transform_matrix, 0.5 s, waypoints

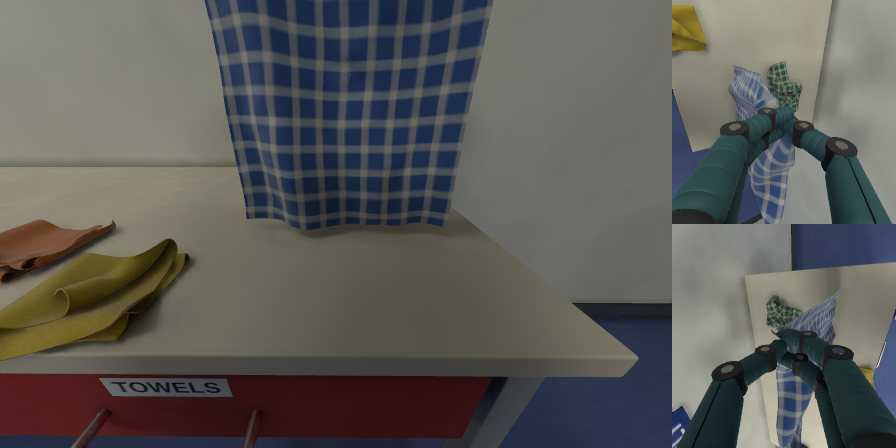R 504 -141 1304, 48 0 -88, -88 -1 -48, 0, tips 0 -5 146, 12 6 149, -12 -2 146. L 509 120 1303, 48 0 -88, 88 -1 48, 0, tips 0 6 146, 12 2 145, -12 -6 148. Base. Head 0 26. Camera 192 0 976, 90 0 -44, 0 -100 0
right matrix: 0.007 -0.876 0.482 0.504 -1.000 -0.006 0.004 -0.141 0.000 -0.482 -0.876 1.304; gripper: 0.000; thumb: 0.000 -0.005 0.146; index: 0.012 0.006 0.149; middle: -0.012 -0.002 0.146
left matrix: 0.004 0.877 0.480 0.509 1.000 -0.005 0.001 0.120 0.003 0.480 -0.877 1.303; gripper: 0.000; thumb: 0.000 0.006 0.146; index: 0.012 0.002 0.145; middle: -0.012 -0.006 0.148
base: 0.000 0.000 0.000
head: 0.000 0.451

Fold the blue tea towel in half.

right matrix: 0.008 -0.876 0.482 0.503 -1.000 -0.006 0.004 -0.141 -0.001 -0.482 -0.876 1.304; thumb: 0.000 0.006 0.141; index: 0.012 -0.006 0.143; middle: -0.012 -0.007 0.143
left matrix: 0.005 0.877 0.480 0.509 1.000 -0.005 0.000 0.120 0.003 0.480 -0.877 1.303; thumb: 0.000 -0.005 0.141; index: 0.012 0.007 0.143; middle: -0.012 0.005 0.143
